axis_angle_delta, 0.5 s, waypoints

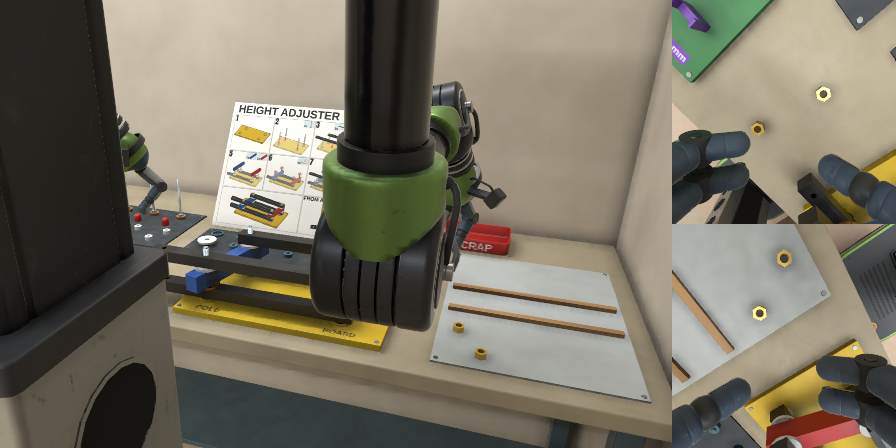R 480 -244 130, -6 3 -100, -88 46 7, 42, tips 0 -30 130, 12 29 131, -12 29 131. L 488 333 121, -4 4 -100, 69 -72 -6, 43, tips 0 31 130, 12 -30 131, -12 -29 131. Base. Camera -315 -298 496, 89 26 -38, 28 -96 2

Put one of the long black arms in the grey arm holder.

right position: -2.8 21.2 -0.1; rotation: 0.02 0.06 1.00 18.8; gripper: 4.4; thumb: 0.0 0.0 0.0; index: 0.0 0.1 0.0; middle: 0.0 0.0 0.0
left position: 2.8 -0.3 1.5; rotation: -0.06 -0.01 -1.00 8.6; gripper: 4.3; thumb: 0.0 0.0 0.0; index: 0.0 0.0 0.0; middle: 0.0 0.0 0.0
base: 0.0 0.0 0.0
